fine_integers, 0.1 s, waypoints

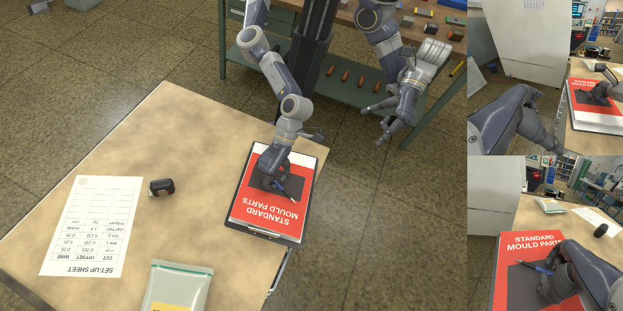R 690 172 35, 16 34 -93, 91 -42 0, 8, tips 18 29 107, 18 61 108, 6 44 68, -10 41 60, -21 40 55. L 458 342 167, 34 -51 -79, -83 -56 0, 72, tips 16 12 123, 15 -105 124, 6 -44 75, -10 -40 67, -21 -39 59. Camera 1102 230 778, -50 -25 -83, -48 88 2
69007,17202,3454,-24391,-15614,-4770,830,1763,2940,10673,1786,6118,10829,639,4421,6797,-985,4134,6002,-2129,4024,5471,45830,34208,16676,23932,-12736,8251,7196,1556,1239,12299,1525,-10525,12377,593,-4389,7458,-1016,-4035,6656,-2107,-3878,5936

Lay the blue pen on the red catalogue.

68130,16718,5454,-24438,-15657,-4730,2964,1563,1540,10973,1586,7918,10929,638,4425,6958,-987,4136,6265,-2129,4024,5771,45773,34110,16719,23901,-12803,8231,7192,1612,1194,12308,1513,-10547,12422,592,-4393,7454,-1020,-4052,6598,-2157,-3850,5988
